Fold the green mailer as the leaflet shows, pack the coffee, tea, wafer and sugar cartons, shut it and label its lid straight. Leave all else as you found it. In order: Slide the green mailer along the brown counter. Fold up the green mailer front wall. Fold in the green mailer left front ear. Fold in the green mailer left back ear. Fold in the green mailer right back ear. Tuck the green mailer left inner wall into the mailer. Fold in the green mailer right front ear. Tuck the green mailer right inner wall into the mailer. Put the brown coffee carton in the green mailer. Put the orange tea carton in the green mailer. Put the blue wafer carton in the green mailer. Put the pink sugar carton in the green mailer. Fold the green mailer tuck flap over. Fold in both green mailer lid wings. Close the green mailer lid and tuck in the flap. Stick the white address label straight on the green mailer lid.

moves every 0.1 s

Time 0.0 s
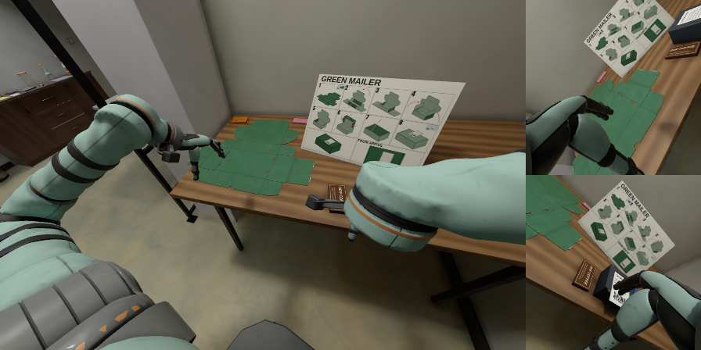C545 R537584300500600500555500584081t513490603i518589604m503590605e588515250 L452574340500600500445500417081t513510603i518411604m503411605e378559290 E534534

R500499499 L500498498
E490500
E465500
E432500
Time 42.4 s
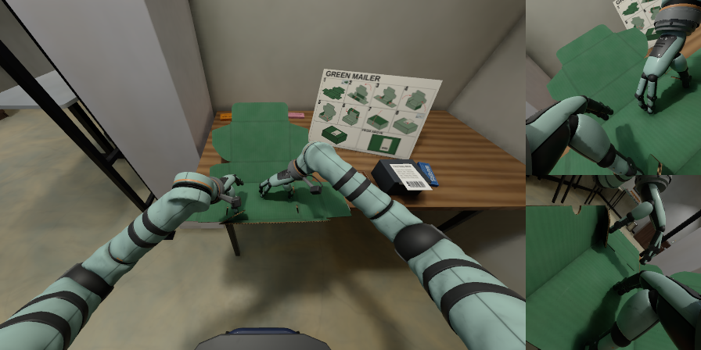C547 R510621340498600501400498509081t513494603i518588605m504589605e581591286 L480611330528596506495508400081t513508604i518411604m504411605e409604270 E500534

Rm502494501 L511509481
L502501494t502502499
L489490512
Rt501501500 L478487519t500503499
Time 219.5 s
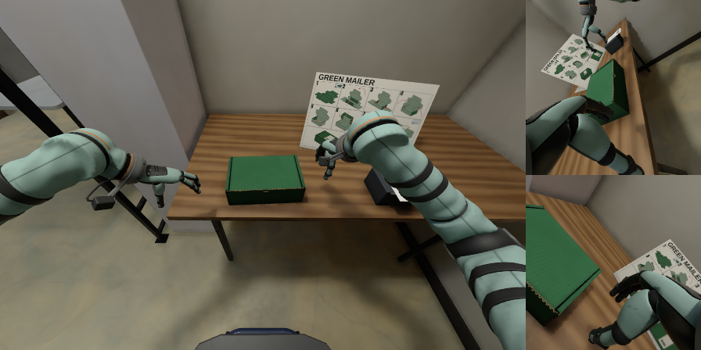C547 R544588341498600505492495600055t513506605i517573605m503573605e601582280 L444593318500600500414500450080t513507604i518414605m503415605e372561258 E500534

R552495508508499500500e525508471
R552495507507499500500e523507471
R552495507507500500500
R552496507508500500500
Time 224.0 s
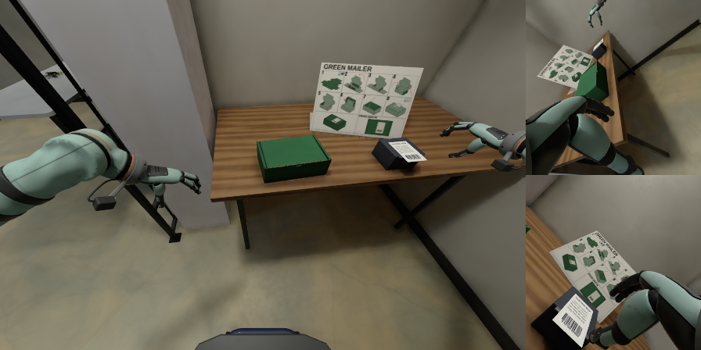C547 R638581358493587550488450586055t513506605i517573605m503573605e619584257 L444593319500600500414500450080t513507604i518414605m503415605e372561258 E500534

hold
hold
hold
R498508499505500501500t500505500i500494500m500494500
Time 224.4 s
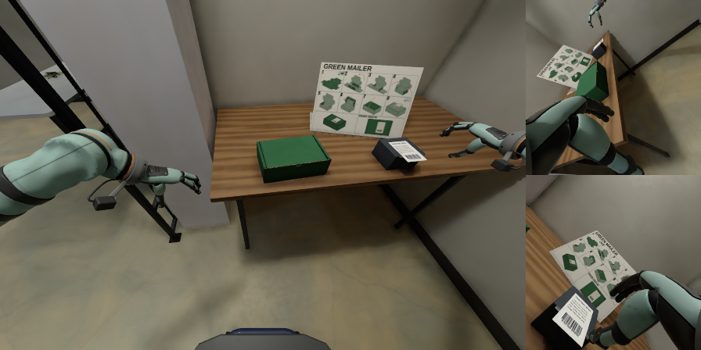C547 R638581358493587549488450586055t513506605i517573605m503573605e619584257 L444593319500600500414500450080t513507604i518414605m503415605e372561258 E500534

R498519499511500501500t500511500i500489500m500489500
R498523499513500501500t499512500i500488500m500488500
R499524499513500502500t499507500i500493500m500496500
R499524499513501502500t500510498i500494499m501497499
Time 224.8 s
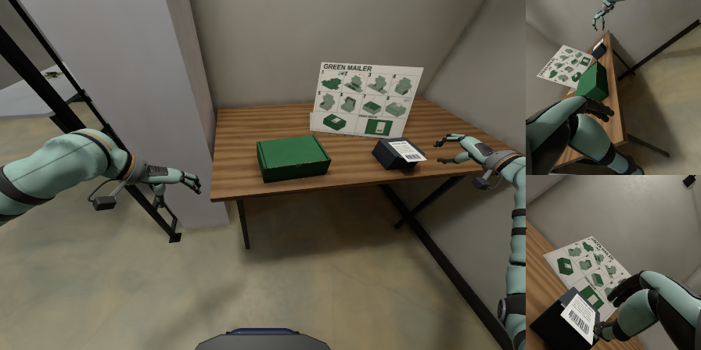C547 R637590359491576564489435576033t513516605i517562605m503562605e612596254 L444593319500600500414500450080t513507604i518414605m503415605e372561258 E500534

R498523499513501502500t500500499i500498500m500498500
R498523500512500502500t500501500i500498500m500499500
R498522500512501501500t501515496i500489497m500494499
R498519503510501501500t500500501i500499500m500499500
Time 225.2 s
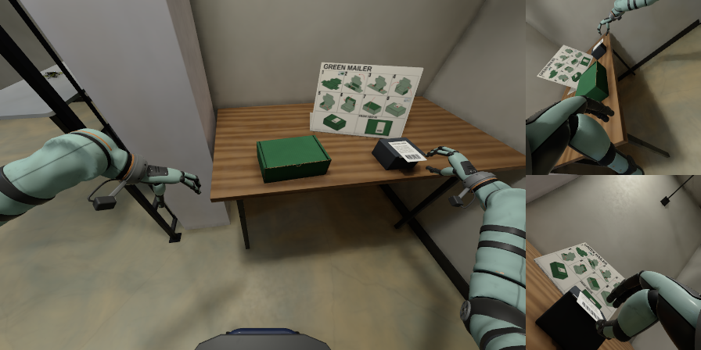C547 R637601359490563577492422562026t513521604i517557605m503560605e603605254 L444593319500600500414500450080t513507604i518414605m503415605e372561258 E500534

R498514507508500501500t501506499i500495499m500497500
R497508511505500500500t500493502i500505502m500501501
R496504515502500500500t500496501
R497501517
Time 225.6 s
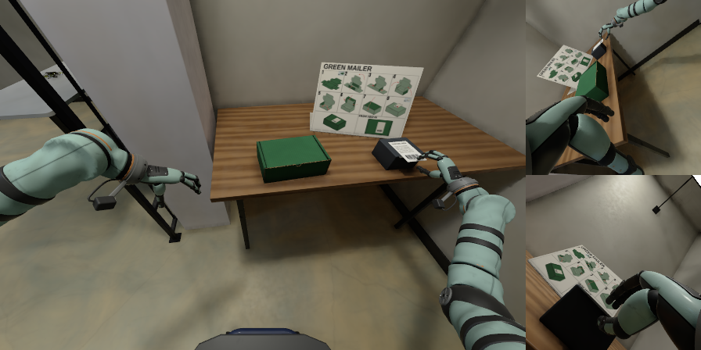C547 R636606365489556582493417555023t513522604i517557605m503559605e599605261 L444593319500600500414500450080t513507604i518414605m503415605e372561258 E500534

R498499516
R498498510
hold
hold
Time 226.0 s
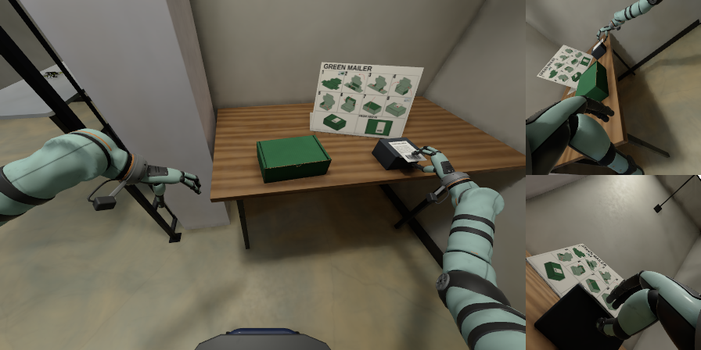C547 R635606370489556582493417556026t513521604i517558606m503559605e598602265 L444594318500600500414500450080t513507604i518414605m503415605e372561258 E500534

hold
hold
Rt500503500i500496500m500497500
Rt500506500i500494500m500495500
Ri500494500m500495500
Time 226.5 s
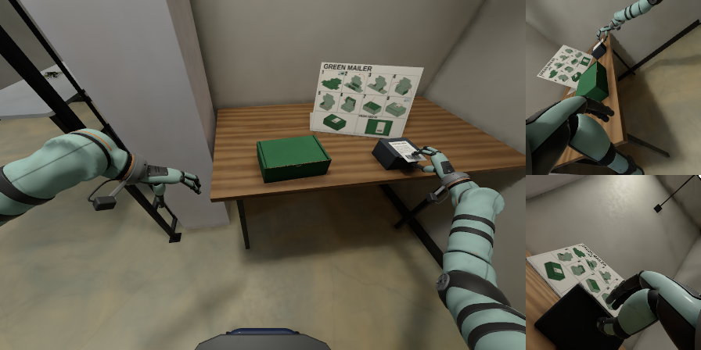C547 R635606370489556582493417556021t513523605i517555606m503557605e598602265 L444593319500600500414500450080t513507604i518414605m503415605e372561258 E500534

Rt500505500i500494500m500495500
Rt500504500i500494500m500495500
Rt500504500i500494500m500495500
Rt500504500i500493500m500495500
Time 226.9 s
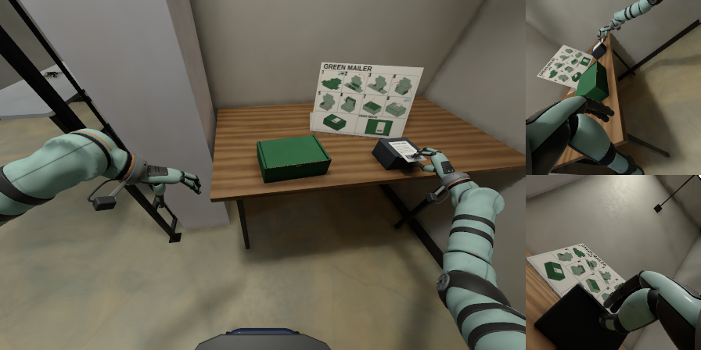C547 R635606370489556582493417556009t513528605i517548606m503551605e598602265 L444593319500600500414500450080t513507604i518414605m503415605e372561258 E500534

Rt500504500i500493499m500495500
Rt500505500i500498499m500495500
Rt500505500m500495500
Rt500505498i500493498m500498499
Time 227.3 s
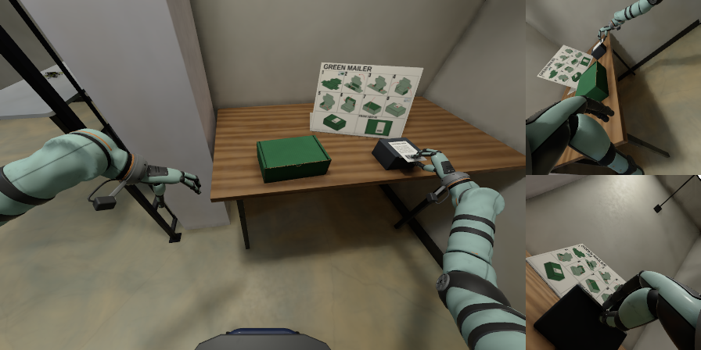C547 R635606370489556582493417556004t513530605i517546606m503547606e599602265 L444593319500600500414500450080t513507604i518414605m503415605e372561258 E500534

Rt500508497i500491498m500497498
hold
hold
R500500499500500500500
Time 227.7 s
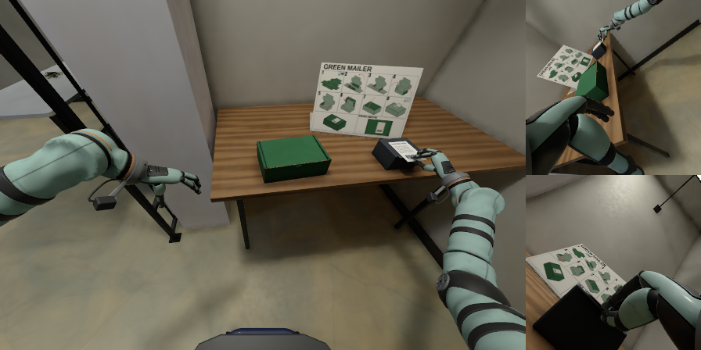C547 R635605370489556582493417555001t513531604i518544606m503546605e599602265 L444594319500600500414500450080t513507604i518414605m503415605e372561258 E500534

Rt501508497i499492497
Rt501509497i499491497
Rt501510496i499490496m501497498
hold
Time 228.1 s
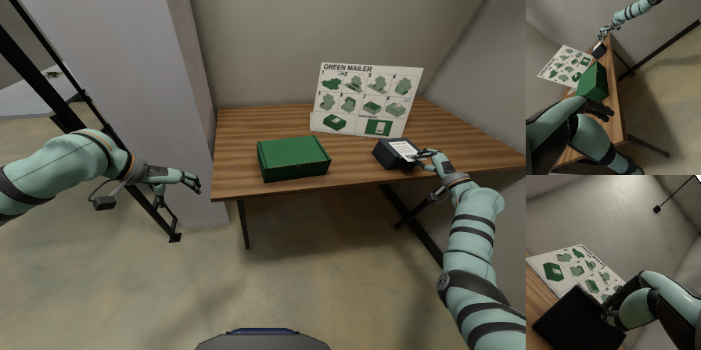C547 R635605370489556582493417555000t513532604i519544606m503546605e599602265 L444594319500600500414500450080t513507604i518414605m503415605e372561258 E500534

Rt501511496i498488495m500496498
hold
Rt501512495i497487494
hold
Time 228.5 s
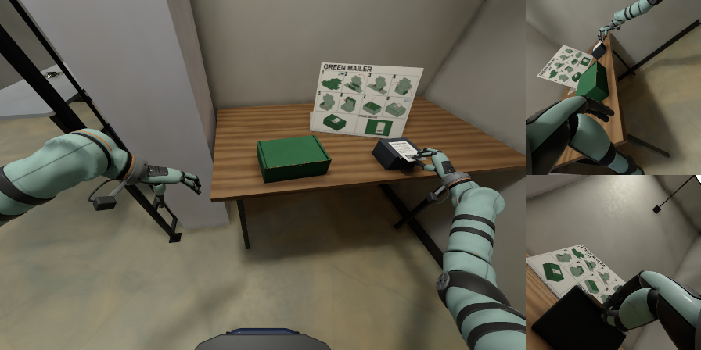C547 R635605370489555583493417555000t513533604i517544606m503546605e599602265 L444594319500600500414500450080t513507604i518414605m503415605e372561258 E500534

Rt502514495i499485494m501495498
hold
Rt503516494i502484493
hold
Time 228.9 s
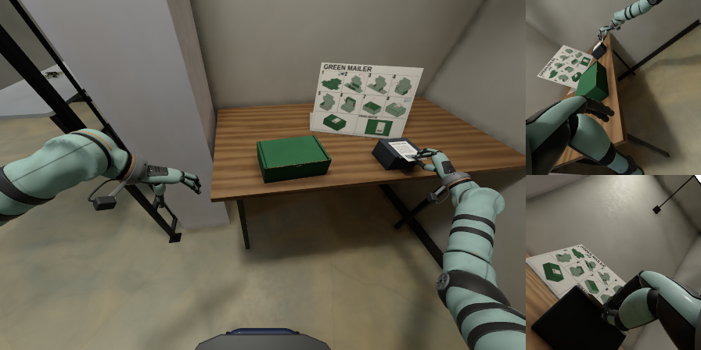C547 R635605370489555583493417555000t513534604i517544606m504545605e599602265 L444594319500600500414500450080t513507604i518414605m503415605e372561258 E500534

Rt501517492i499483491m500494497
R499498500
R499493501t501519492i498481491m500493497
R499488502
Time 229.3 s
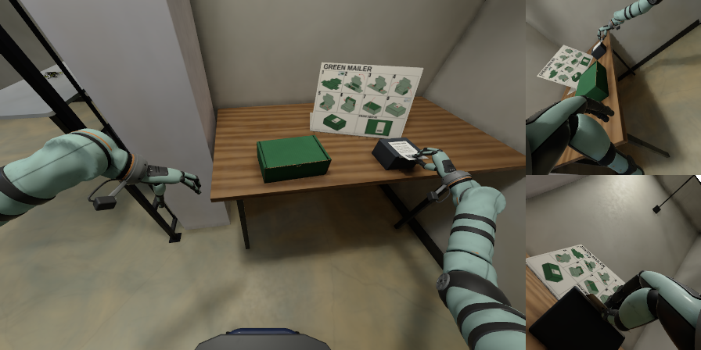C547 R635604370489556582493417555000t513535603i517543605m504544604e599601265 L444594319500600500414500450080t513507604i518414605m503415605e372561258 E500534

R499484504t502520491i498481491
R499482505t502521490i498481490
R499480504
R499480505
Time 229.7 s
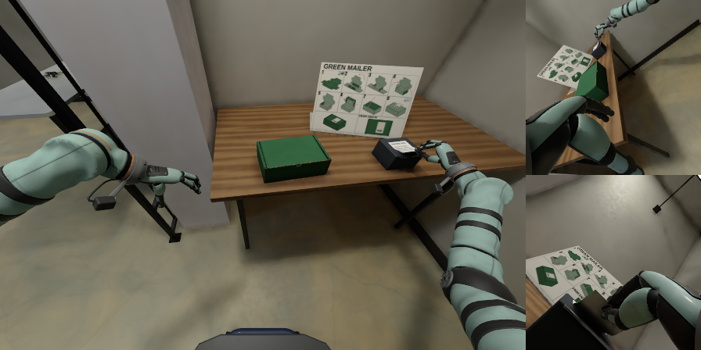C547 R635597372489556582493417556000t513536603i518542605m504544605e600599266 L444593319500600500414500450080t513507604i518414605m503415605e372561258 E500534

R499480505
R499478502
R500477498
R500475493
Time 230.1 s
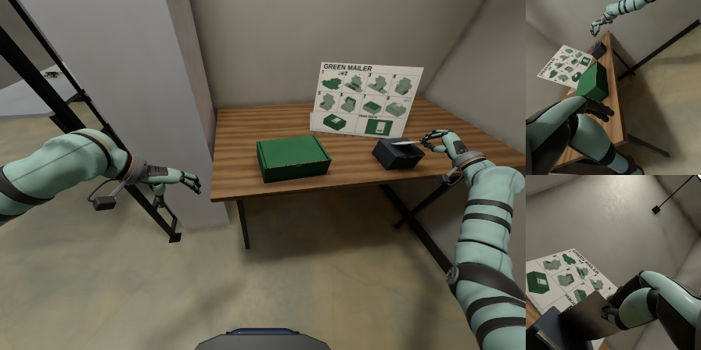C547 R635588374489556582493417556000t513536603i517542605m504544605e602596267 L444593318500600500414500450080t513507604i518414605m503415605e372561258 E500534

R501474488
R502475482t503519490i498480489
R503479478
R503485472
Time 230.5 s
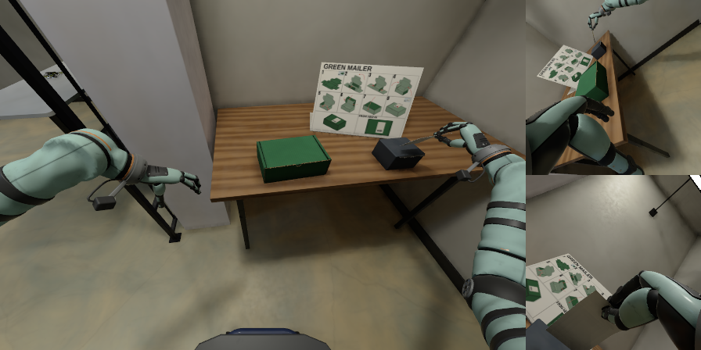C547 R636579367489556582493417556000t513535603i518542605m504544605e607597261 L444593318500600500414500450080t513507604i518414605m503415605e372561258 E500534

R503490467
R504492465
R504494466e504509477
R502496478
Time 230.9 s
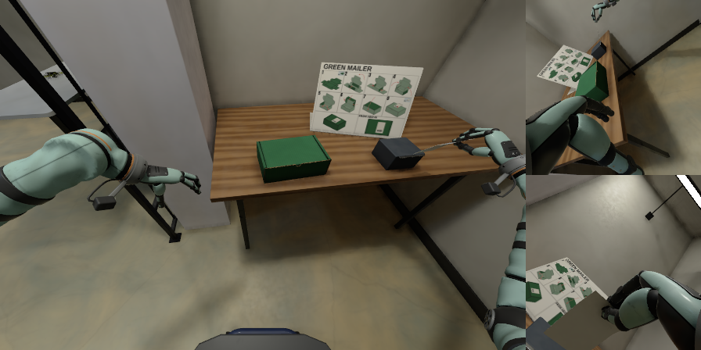C547 R637575352490556582493417556000t513535603i518542605m504544605e610601249 L444593319500600500414500450080t513507604i518414605m503415605e372561258 E500534

hold
hold
hold
hold
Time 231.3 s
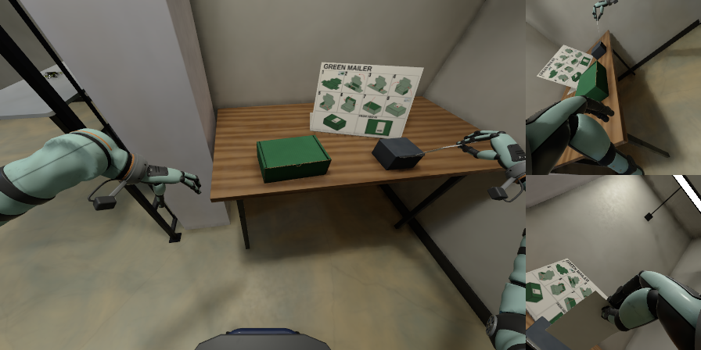C547 R638575351489556582493417556000t513535603i518542605m504544605e610602248 L444594319500600500414500450080t513507604i518414605m503415605e372561258 E500534

hold
R501498498
hold
hold
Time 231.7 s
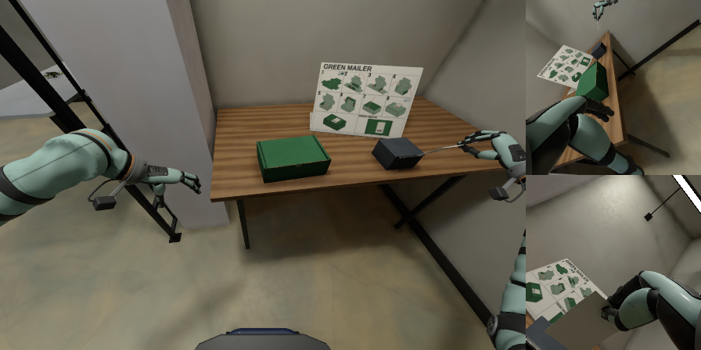C547 R638575351489556582493417556000t513535603i518542605m504544605e610602248 L444593319500600500414500450080t513507604i518414605m503415605e372561258 E500534

hold
R479499503t503519492
R458499507
R451498509500499500500
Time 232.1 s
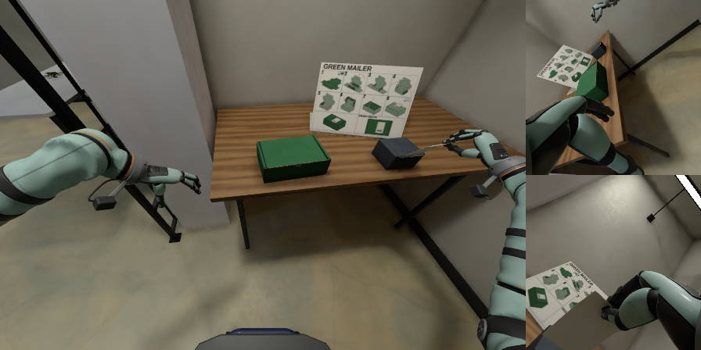C547 R626576353489556582493417556000t513535603i518542605m504544605e608604247 L444593319500600500414500450080t513507604i518414605m503415605e372561258 E500534

R451498509e482513506
R451499509501499500500e478514510
R452499510501499500500e476513511
R452499510500498500500e475511513
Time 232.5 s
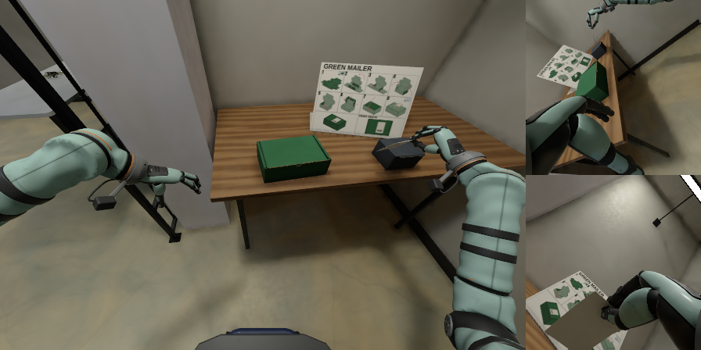C547 R605576358488556582492417555000t513535603i518542605m504544605e599610250 L444593319500600500414500450080t513507604i518414605m503415605e372561258 E500534

R452499509e472510514
R451499509e469510514
R451499509500499500500e467509515
R452499509500498500500e466508515
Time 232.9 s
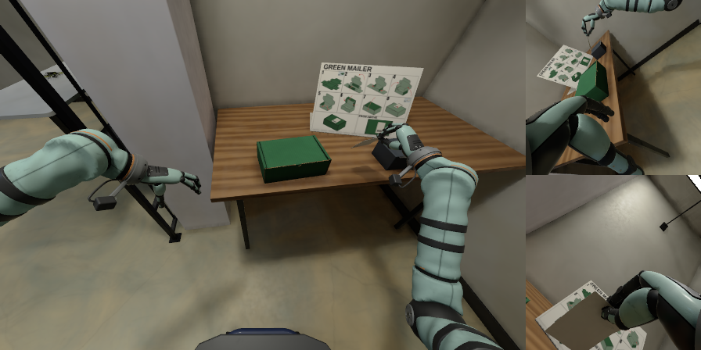C547 R584576362487556582491417555000t513535603i518542605m504544605e586615256 L444594319500600500414500450080t513507604i518414605m503415605e372561258 E500534

R452499510
R452499510
R452499509e476501509
R453499508500499500500e489498507
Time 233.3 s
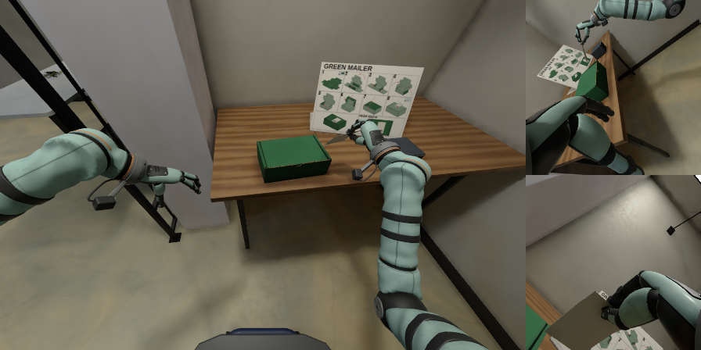C547 R563576367486556582491417555000t513535603i518542605m504544605e572617261 L445593318500600500414500450080t513507604i518414605m503415605e372561258 E500534

R453500509i498480488e492497508
R453499509e492495510
R453499509500498500500e491494511
R453499509e490493513
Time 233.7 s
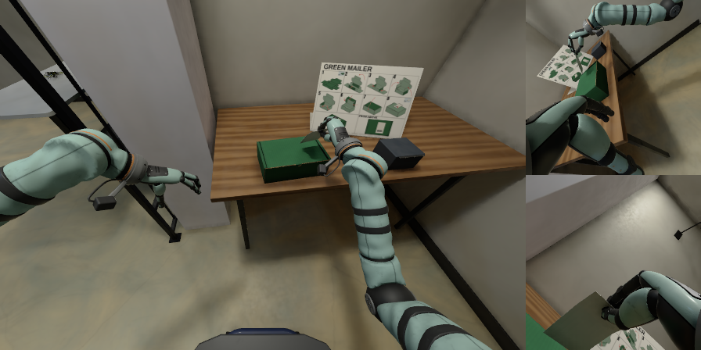C547 R541577371485556581490417555000t513535603i517541605m504544605e567615265 L445594319500600500414500450080t513507604i518414605m503415605e372561258 E500534

R456500508e491493514
R473499504e495495509
R492498501
R500498499
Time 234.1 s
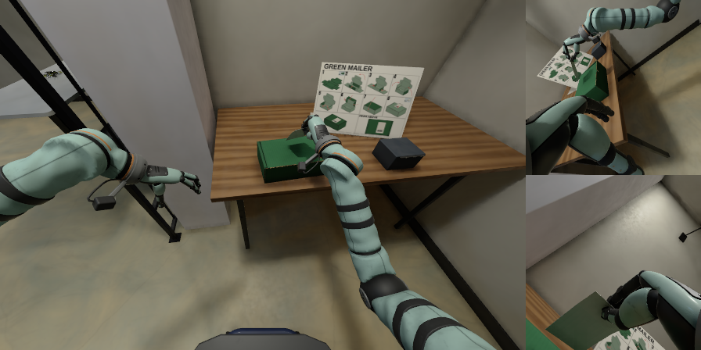C547 R532577373485556581489417555000t513535603i517541605m504544605e565613269 L445593318500600500414500450080t513507604i518414605m503415605e372561258 E500534

hold
hold
hold
R502499499
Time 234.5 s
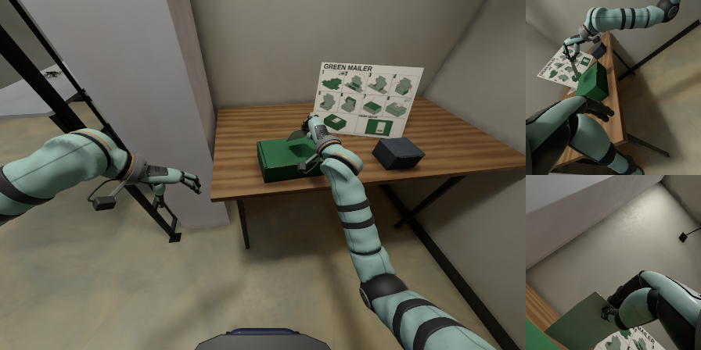C547 R532577373484556581489417555000t513535603i517541605m504544605e565613269 L445593318500600500414500450080t513507604i518414605m503415605e372561258 E500534

R502499500
hold
hold
hold
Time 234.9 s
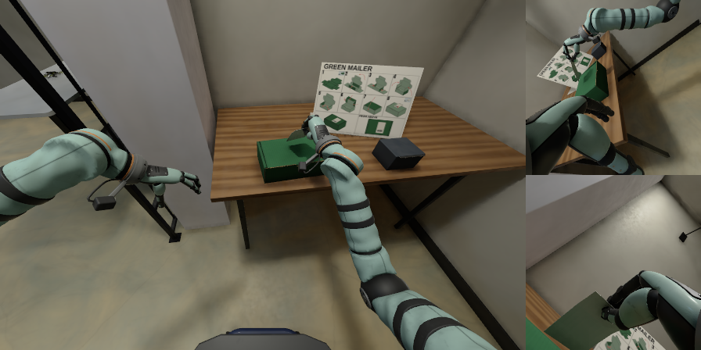C547 R532577373484556581489417555000t513535603i517541605m504544605e565613269 L445593318500600500414500450080t513507604i518414605m503415605e372561258 E500534

R499503509500503502500e493497505
R497508520500507503500e486494509
R496510523500508503500e483493511
R496509520500507503500e483493510
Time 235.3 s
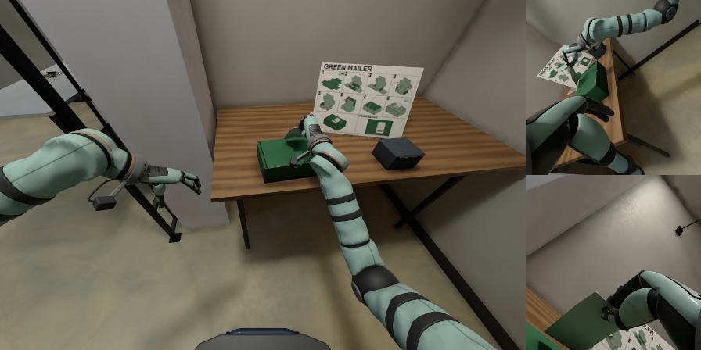C547 R530581382490556582498417556000t513535603i517541605m504544605e560611271 L445594318500600500414500450080t513507604i518414605m503415605e372561258 E500534

R498508509500505502500e490498503
R500508497501503501500e498503496
R503508489e506506492
R504507487502500500500e511506491
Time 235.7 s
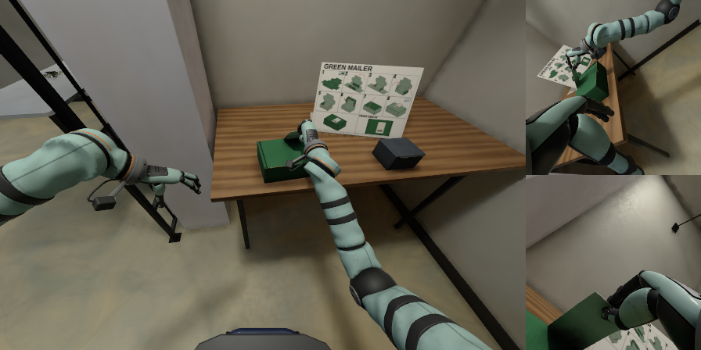C547 R530585381492555583501416555000t513535603i517541605m504544605e559612270 L445593318500600500414500450080t513507604i518414605m503415605e372561258 E500534

R503507487502500500500t503518492i498479488e512506491
R503508488502500501500e512505491
R503510489502500501500e512505491
R503510490e511504492
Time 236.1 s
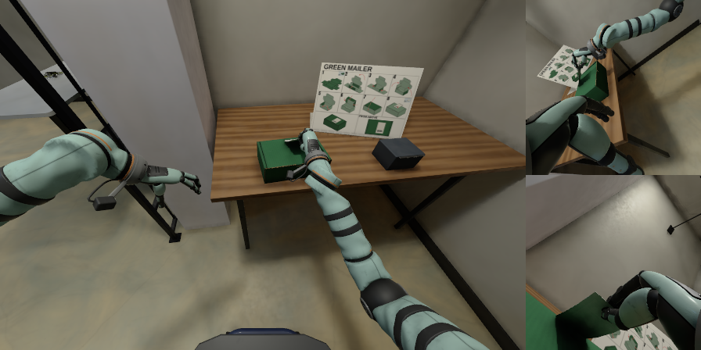C547 R531590376492552585501415553000t513535603i518541605m504544605e565615266 L445594319500600500414500450080t513507604i518414605m503415605e372561258 E500534

R503510490502500500500e509505492
R502511491502500500500e504505490
R502511493e502505491
R502511494e502504493
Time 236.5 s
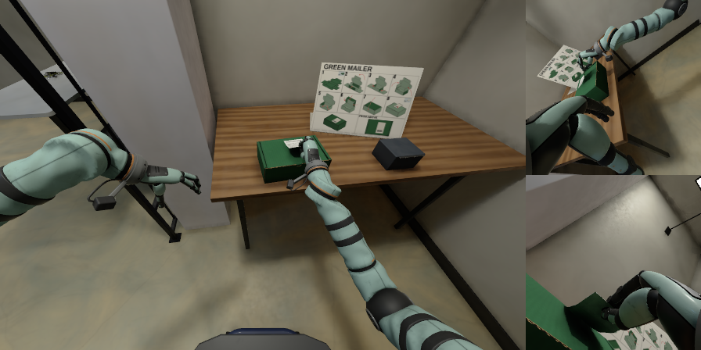C547 R532595373492551586502414551000t513535604i518541605m504544605e567617261 L445594318500600500414500450080t513507604i518414605m503415605e372561258 E500534

R501510495e503503495
R501509496e504501496
R502508496498500500500
R502506496497500500500
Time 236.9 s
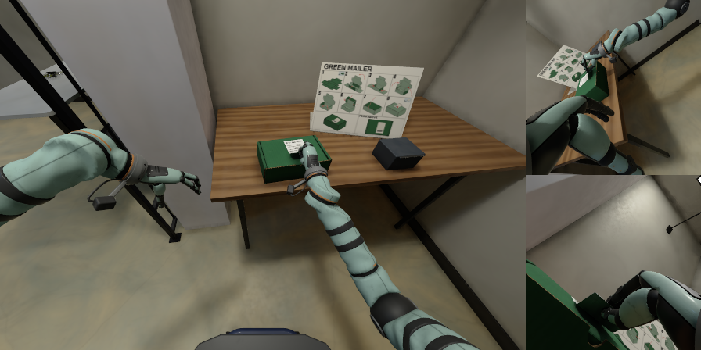C547 R532600371492552585501415553000t513535604i518541605m504544605e569618259 L445594319500600500414500450080t513507604i518414605m503415605e372561258 E500534

R501503497
hold
hold
hold
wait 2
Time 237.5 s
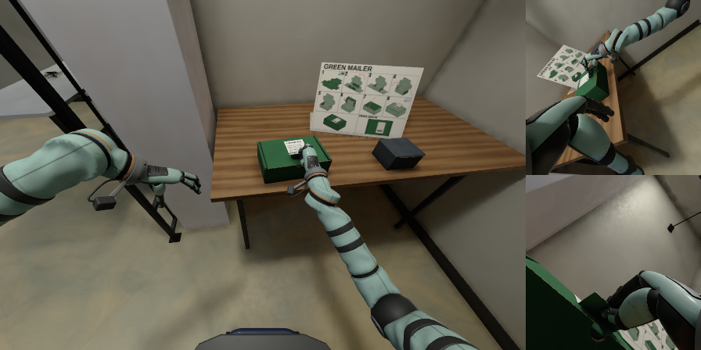C547 R532600371492553584501415553000t513535604i518541605m504544605e569618259 L445594318500600500414500450080t513507604i518414605m503415605e372561258 E500534

hold
hold
R501496501493500499500t502509497i499489495m500497499
R500495503486500497500t499500500i500499500m500499500
R500495503483500497500t500499500i500501500m500501500
